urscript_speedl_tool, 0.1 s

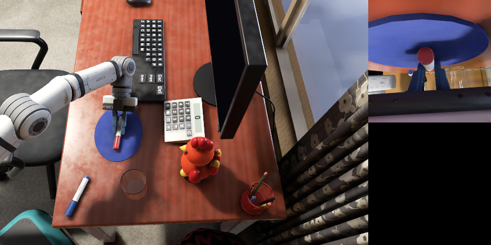R -176 991 478, -6 58 -81, 100 0 -7, 15. Camera 1752, 5 89 46, 100 -6 0

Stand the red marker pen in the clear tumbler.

speedl(in_tool([-0.084, 0.001, -0.050, 0.00, 0.00, 0.00]), a=5)
rq_move(240)
